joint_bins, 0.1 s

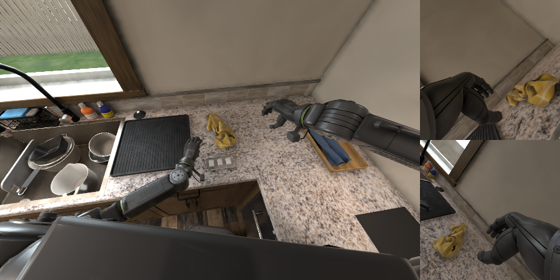R joints 76 71 -78 135 46 -48 50, 484 -160 1251, 30 16 -94, 83 45 34, 38, tips 13 14 105, 18 65 105, 3 65 106, -10 65 102, -24 67 91. L joints 4 33 -50 109 120 42 -91, 490 95 1032, 71 -12 -70, -69 11 -72, 39, tips 12 -14 105, 18 -65 105, 3 -65 105, -10 -65 102, -24 -67 92. Torso joints 943. Base. Head 6 54. Camera 129 7 1603, 58 6 -81, 10 -100 0

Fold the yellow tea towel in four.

128 128 128 129 128 127 129 122 128 128 128 128 128 128 128 128 128 128 128 128 128 128 128 127 128 128 129 127 128 128 123 128 128 128 128 128 128 128 128 128 128 128 128 128 128 128 128 138 129 126 128 128
